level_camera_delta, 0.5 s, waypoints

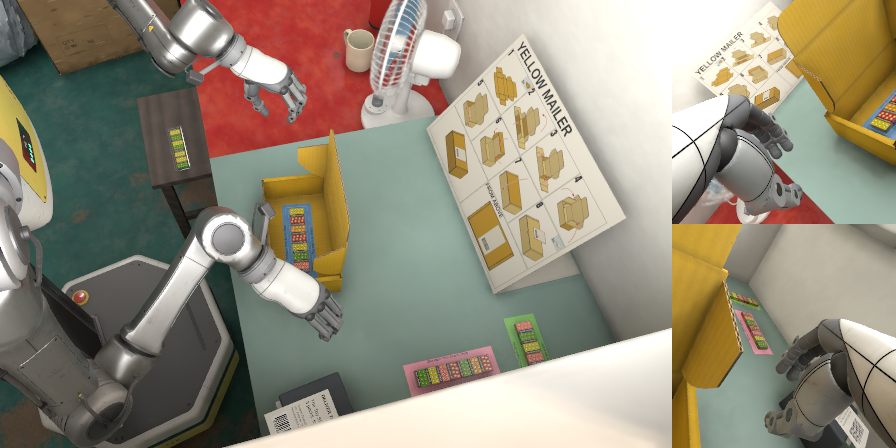R 1 929 304, 22 97 -13, 82 -25 -51, 46, tips 14 20 134, 25 82 135, 7 82 135, -11 82 131. L -85 901 719, 14 99 -3, -97 14 19, 40, tips 14 -23 134, 25 -79 135, 7 -79 135, -11 -79 131. Base. Camera 1823, 3 89 46, 100 -4 0

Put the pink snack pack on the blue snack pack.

R670513401516562515500t500500500i499500500r500500500 L500500500t500501500m500499500r500499500 B500500500
